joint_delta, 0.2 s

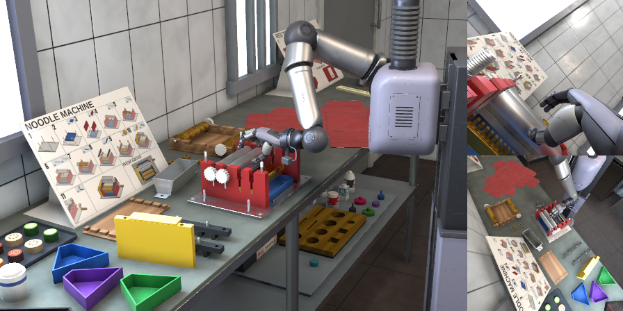R joints 121 -6 48 126 -130 -107 155, 446 13 115, 64 -22 -73, 69 -26 68, 41, tips 13 13 104, 20 67 106, 6 67 106, -8 34 55. Torso joints 770. Base. Camera 137 1608 714, 20 -92 -35, -98 -20 -3

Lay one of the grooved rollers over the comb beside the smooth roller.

R608596558560554561419498t500500500i500498500m500498500r500500500 B500500500
